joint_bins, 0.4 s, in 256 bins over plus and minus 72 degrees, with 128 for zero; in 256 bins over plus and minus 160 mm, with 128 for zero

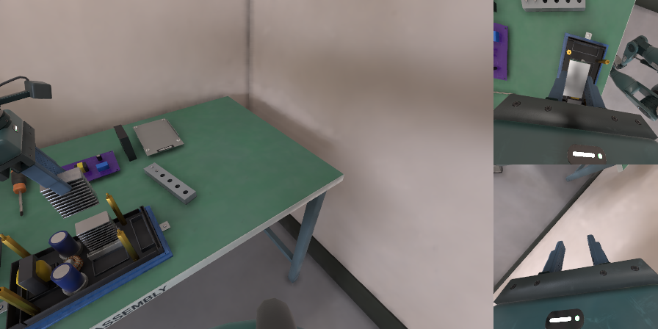R joints 111 106 -78 134 -84 96 -75, 305 -412 1070, 41 -1 -91, 89 22 40, 43. L joints 110 90 -95 119 -77 88 -19, 370 369 1012, 18 -21 -96, -75 -66 0, 34. Torso joints 362. Base. Head 6 41. Camera 112 8 1299, 76 8 -65, 10 -99 0

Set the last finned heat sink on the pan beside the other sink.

128 128 128 128 128 128 128 101 128 128 128 128 128 128 128 0 128 109 112 128 128 128
